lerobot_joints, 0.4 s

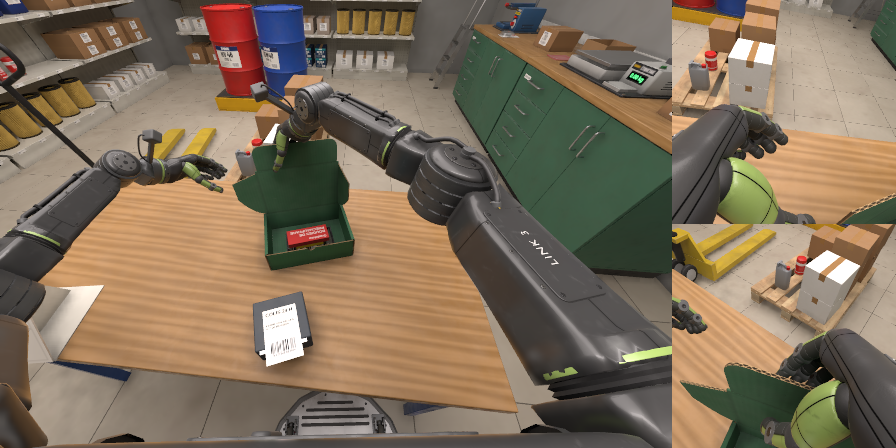R joints 91 -7 -83 37 86 -54 43, 647 151 1059, -16 44 -88, 98 20 -8, 34, tips 15 22 124, 21 71 126, 4 71 126, -13 72 122, -28 76 110. L joints 63 52 -57 62 103 -45 19, 658 325 996, 13 -71 -70, -98 -20 2, 72, tips 15 -3 124, 21 -91 126, 3 -90 125, -12 -91 122, -28 -93 108. Torso joints 449. Base. Head -1 48. Camera 103 1 1416, 67 -1 -74, -2 -100 0
{"right_j1.pos": 90.6, "right_j2.pos": -7.1, "right_j3.pos": -82.8, "right_j4.pos": 37.4, "right_j5.pos": 85.8, "right_j6.pos": -53.6, "right_j7.pos": 43.0, "right_grip.pos": 35, "right_thumb_x.pos": 14.9, "right_thumb_y.pos": 21.9, "right_thumb_z.pos": 124.3, "right_index_x.pos": 21.1, "right_index_y.pos": 70.6, "right_index_z.pos": 125.7, "right_middle_x.pos": 3.7, "right_middle_y.pos": 71.0, "right_middle_z.pos": 125.7, "right_ring_x.pos": -12.9, "right_ring_y.pos": 72.5, "right_ring_z.pos": 121.7, "right_little_x.pos": -28.1, "right_little_y.pos": 75.8, "right_little_z.pos": 109.6, "left_j1.pos": 63.0, "left_j2.pos": 51.8, "left_j3.pos": -56.8, "left_j4.pos": 62.2, "left_j5.pos": 103.1, "left_j6.pos": -44.7, "left_j7.pos": 19.4, "left_grip.pos": 75, "left_thumb_x.pos": 14.9, "left_thumb_y.pos": -3.4, "left_thumb_z.pos": 124.4, "left_index_x.pos": 20.8, "left_index_y.pos": -90.9, "left_index_z.pos": 125.7, "left_middle_x.pos": 3.5, "left_middle_y.pos": -90.4, "left_middle_z.pos": 125.1, "left_ring_x.pos": -12.2, "left_ring_y.pos": -91.3, "left_ring_z.pos": 121.5, "left_little_x.pos": -27.6, "left_little_y.pos": -92.7, "left_little_z.pos": 108.0, "t1.pos": 448.6, "forward.pos": 0.0, "left.pos": 0.0, "turn_left.pos": 0.0, "pan.pos": -1.0, "tilt.pos": 47.9}

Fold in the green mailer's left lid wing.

{"right_j1.pos": 90.3, "right_j2.pos": -7.1, "right_j3.pos": -82.7, "right_j4.pos": 37.3, "right_j5.pos": 86.0, "right_j6.pos": -53.5, "right_j7.pos": 42.8, "right_grip.pos": 21, "right_thumb_x.pos": 15.0, "right_thumb_y.pos": 28.1, "right_thumb_z.pos": 124.3, "right_index_x.pos": 21.1, "right_index_y.pos": 61.7, "right_index_z.pos": 125.8, "right_middle_x.pos": 3.8, "right_middle_y.pos": 62.0, "right_middle_z.pos": 125.8, "right_ring_x.pos": -12.9, "right_ring_y.pos": 65.0, "right_ring_z.pos": 121.7, "right_little_x.pos": -28.0, "right_little_y.pos": 70.1, "right_little_z.pos": 109.6, "left_j1.pos": 63.0, "left_j2.pos": 51.8, "left_j3.pos": -56.8, "left_j4.pos": 62.1, "left_j5.pos": 103.1, "left_j6.pos": -44.7, "left_j7.pos": 19.3, "left_grip.pos": 76, "left_thumb_x.pos": 14.9, "left_thumb_y.pos": -3.1, "left_thumb_z.pos": 124.4, "left_index_x.pos": 20.7, "left_index_y.pos": -91.1, "left_index_z.pos": 125.7, "left_middle_x.pos": 3.5, "left_middle_y.pos": -90.6, "left_middle_z.pos": 125.1, "left_ring_x.pos": -12.2, "left_ring_y.pos": -91.5, "left_ring_z.pos": 121.5, "left_little_x.pos": -27.5, "left_little_y.pos": -92.5, "left_little_z.pos": 107.5, "t1.pos": 448.5, "forward.pos": 0.0, "left.pos": -0.1, "turn_left.pos": 0.0, "pan.pos": -0.9, "tilt.pos": 47.9}
